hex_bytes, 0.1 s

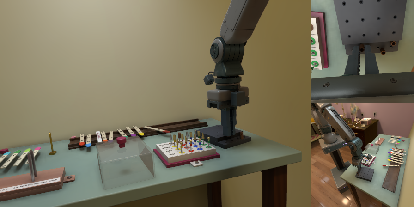R 194 191 610, 0 100 0, 89 0 46, 8. Camera 232, -1 16 99, 100 8 0

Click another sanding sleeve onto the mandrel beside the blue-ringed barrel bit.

82C7A1747800800847EF3
